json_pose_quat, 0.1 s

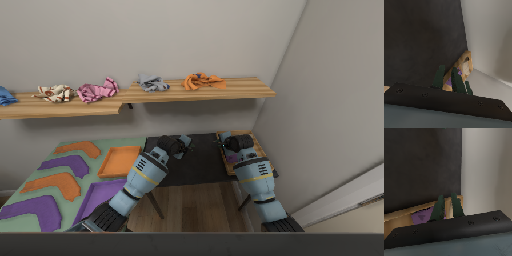R 589 -147 130, 63 26 -73, 68 26 68, 18. L 562 2 127, 53 -46 -71, 52 -48 70, 18. Base. Head 0 42. Camera 109 0 680, 74 0 -67, 0 -100 0
{"right": {"position": [0.589, -0.147, 0.130], "rotation": [0.200, 0.523, 0.769, 0.307], "gripper": 0.018}, "left": {"position": [0.562, 0.002, 0.127], "rotation": [0.345, 0.846, 0.374, 0.159], "gripper": 0.018}, "base": [0.000, 0.000, 0.000], "head": [0.001, 0.733]}

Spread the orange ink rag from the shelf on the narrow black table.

{"right": {"rotation": [0.200, 0.524, 0.769, 0.307]}, "base": [-0.002, 0.010, 0.067]}
